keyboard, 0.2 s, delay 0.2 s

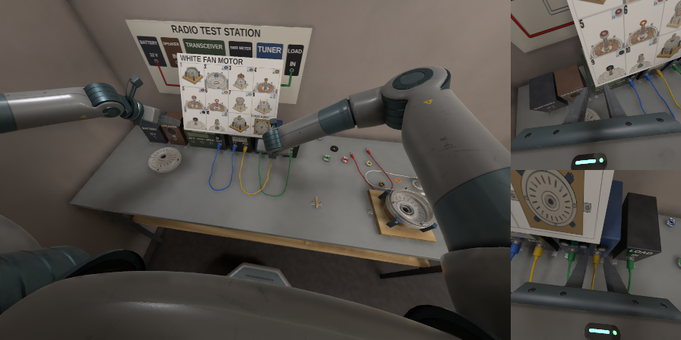R 85 612 547, 8 83 55, 99 0 -15, 37. L -344 456 579, 23 75 62, 93 1 -36, 37. Base. Camera 663, 0 81 59, 100 0 0

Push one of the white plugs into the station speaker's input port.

R> d2 r20 s12 L> d46 r3 s11 k1 e6 j1
